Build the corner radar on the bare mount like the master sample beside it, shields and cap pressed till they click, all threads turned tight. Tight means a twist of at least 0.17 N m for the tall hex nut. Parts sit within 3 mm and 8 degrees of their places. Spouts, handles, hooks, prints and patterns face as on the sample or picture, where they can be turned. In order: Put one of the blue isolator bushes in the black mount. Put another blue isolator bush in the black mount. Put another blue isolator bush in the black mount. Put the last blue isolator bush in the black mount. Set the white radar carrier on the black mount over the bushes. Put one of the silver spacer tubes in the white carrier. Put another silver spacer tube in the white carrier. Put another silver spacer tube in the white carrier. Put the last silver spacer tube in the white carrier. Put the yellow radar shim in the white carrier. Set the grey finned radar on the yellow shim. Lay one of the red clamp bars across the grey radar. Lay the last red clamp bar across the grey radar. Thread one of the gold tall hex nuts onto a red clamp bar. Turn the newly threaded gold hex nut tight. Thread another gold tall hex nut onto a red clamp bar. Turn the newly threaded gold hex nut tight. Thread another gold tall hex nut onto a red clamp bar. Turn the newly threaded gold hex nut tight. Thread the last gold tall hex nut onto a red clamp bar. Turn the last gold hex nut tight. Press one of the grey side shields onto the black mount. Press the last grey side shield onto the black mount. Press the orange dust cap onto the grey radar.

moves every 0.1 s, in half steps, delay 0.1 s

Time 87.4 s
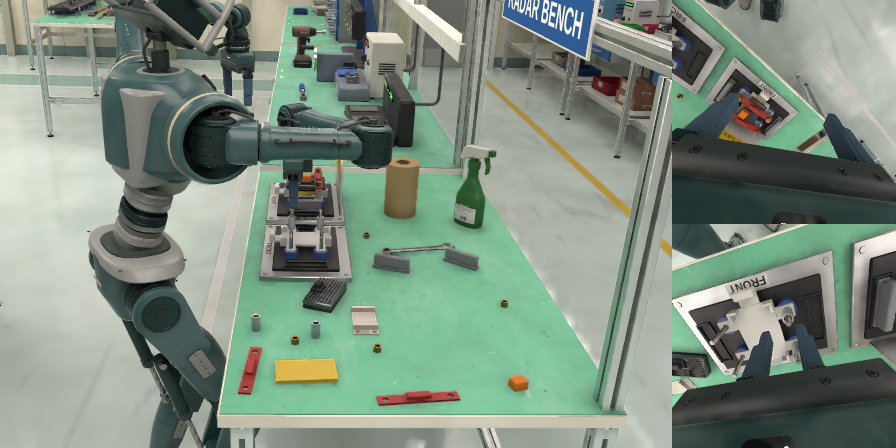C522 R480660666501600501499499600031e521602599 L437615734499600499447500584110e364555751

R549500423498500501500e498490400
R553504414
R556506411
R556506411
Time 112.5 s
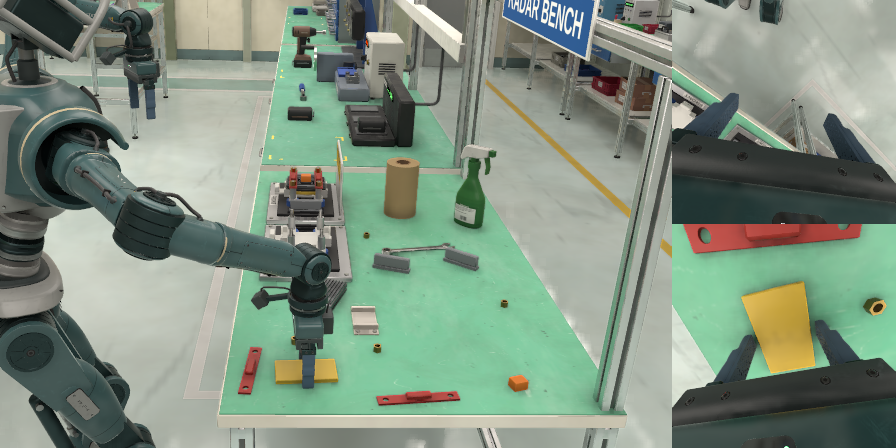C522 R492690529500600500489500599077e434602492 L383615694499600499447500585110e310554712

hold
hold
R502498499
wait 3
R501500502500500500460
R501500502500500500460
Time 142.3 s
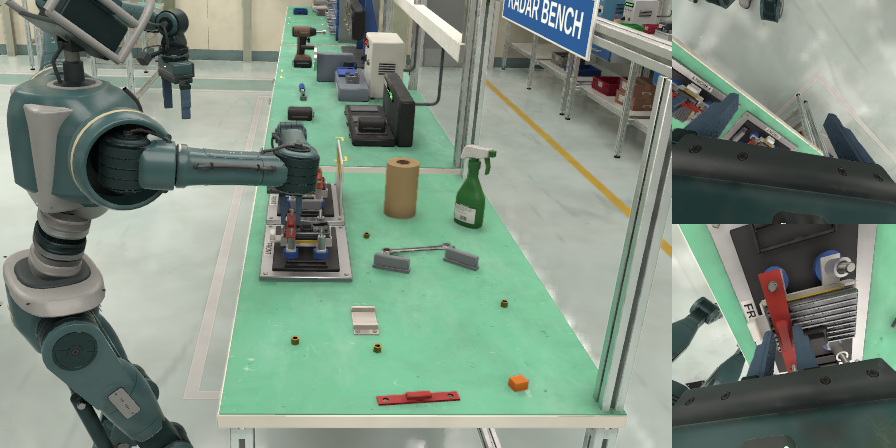C522 R477669656501600500600499504023e483609580 L404615697499600500447500585110e331555715

R501458497500504500500
R503440492500508500500
R509440476500512500500
R521460453500516500500
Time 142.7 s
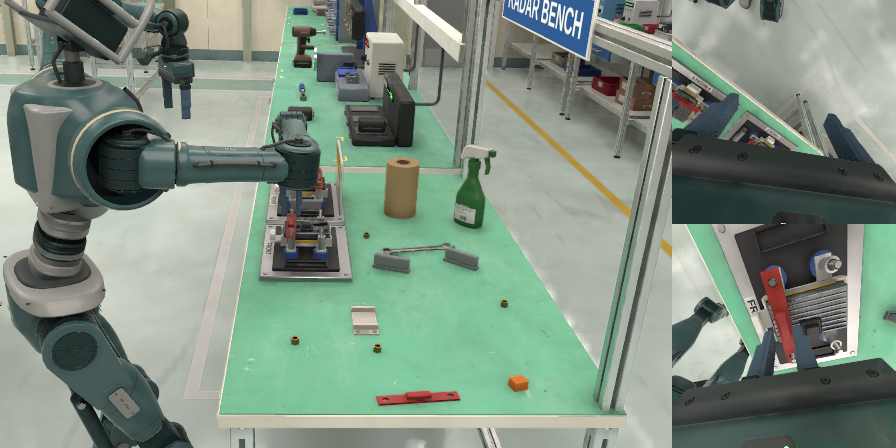C522 R477660655501600501600499500023e484604578 L404615697499600499447500585110e331555715

R528484432500522500500
R536502415498526501500
R540512405498528501500
R544514399500528500500
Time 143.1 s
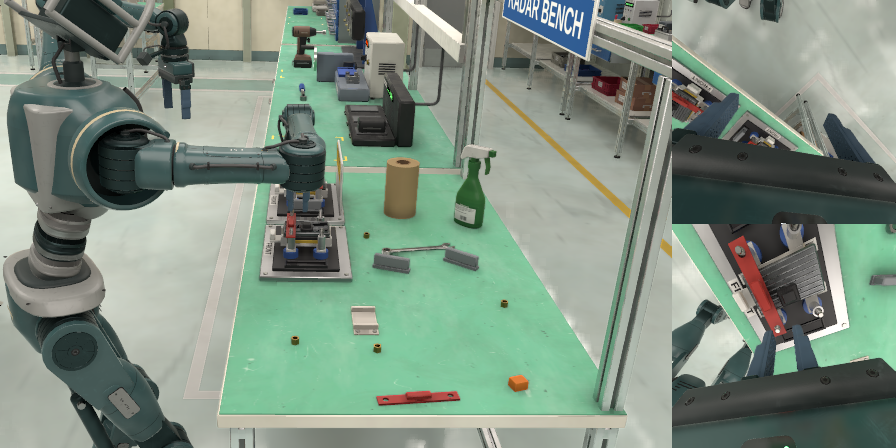C522 R484657640500600500599500484023e487604561 L404615697499600499447500585110e331555715

R544514399500528500500
R545516396500530500500
R545516396498530501500
R543514397498530501500
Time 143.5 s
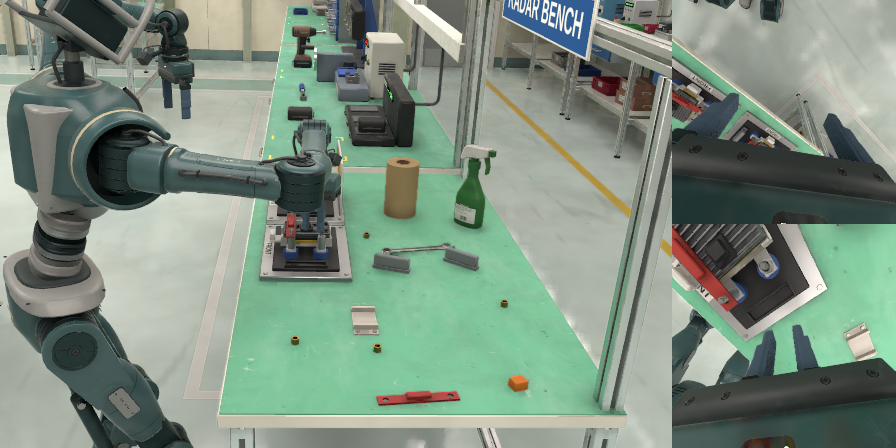C522 R494660618501600501593500463023e484605539 L404615697500600499447500585110e331555715

R543514397500530500500
R546514398500530500500
R546514398500530500500
R544514399500530500500e465490432
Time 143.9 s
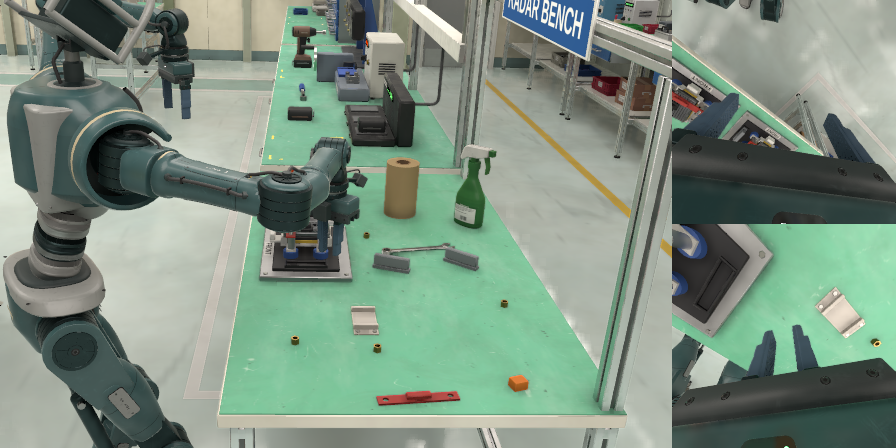C522 R504663596500600500582500443023e478606522 L403615697500600499447500585110e331555715

R545514396500530500500
R546514398500530500500
R544516399498530501500
R545514396498530501500
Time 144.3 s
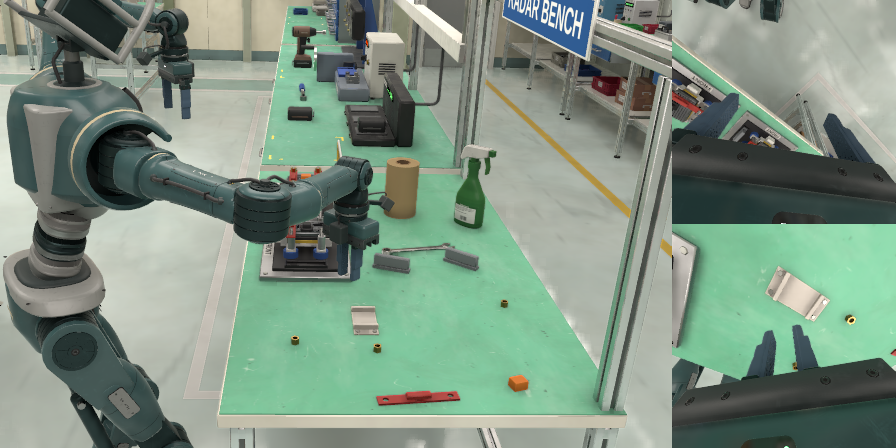C522 R513666574500600500567500426023e470604510 L403615697500600499447500585110e331555715

R544514399500530500500
R544514399500530500500
R547514395499530498500
R546514398499530498500
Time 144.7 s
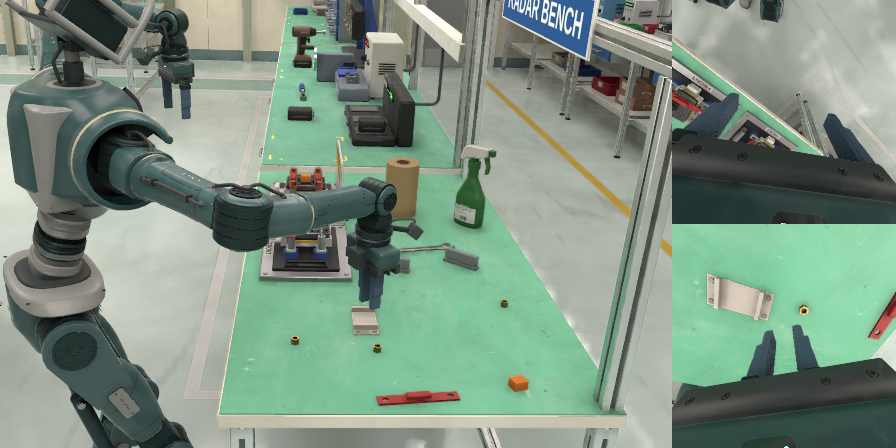C522 R523669552500600500549500413023e464604503 L403615697500600499447500585110e331555715

R546514398500530500500
R546514398500530500500
R544514403500528500500
R540512409500526500500
